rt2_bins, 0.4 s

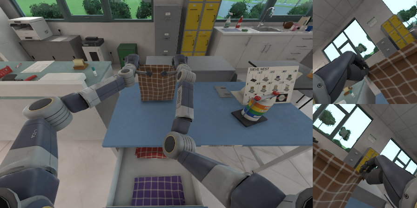R 809 -118 1148, 76 1 -65, 65 0 76, 0, tips 16 51 120, 28 54 125, 5 57 126, -12 50 122, -28 53 109. L 808 121 1149, 76 0 -65, -65 0 -76, 0, tips 17 -47 122, 21 -58 126, 4 -51 123, -13 -49 122, -27 -51 110. Base. Head 0 44. Camera 118 1 1477, 72 0 -70, 0 -100 0

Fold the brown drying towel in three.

0 114 128 117 128 132 128 255 128 128 128 128 128 128 128 128 128 128 128 128 128 128 128 114 128 116 128 132 128 255 128 128 128 128 128 128 128 128 128 128 128 128 128 128 128 128 128 128 128 128
